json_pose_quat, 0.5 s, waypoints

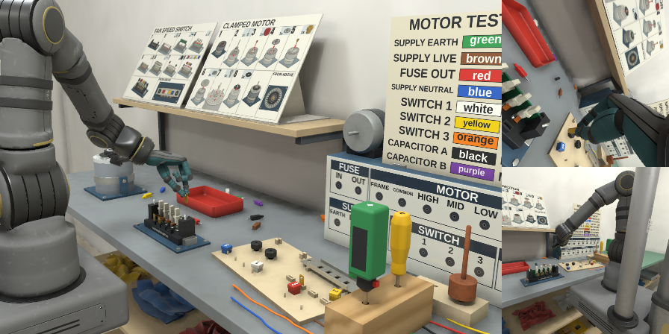R 407 100 137, 21 -37 -91, 96 -10 26, 0, tips 12 35 104, 14 44 106, 6 37 56. Base. Camera -135 -810 442, 61 76 -23, 78 -63 0
{"arm": {"position": [0.407, 0.100, 0.137], "rotation": [0.214, 0.740, 0.636, -0.042], "gripper": 0.000, "thumb": [0.012, 0.035, 0.104], "index": [0.014, 0.044, 0.106], "middle": [0.006, 0.037, 0.056]}, "base": [0.000, 0.000, 0.000]}

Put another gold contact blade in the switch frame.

{"arm": {"position": [0.393, 0.181, 0.075], "rotation": [0.223, 0.739, 0.635, -0.026], "thumb": [0.014, 0.040, 0.103], "index": [0.015, 0.039, 0.103]}}
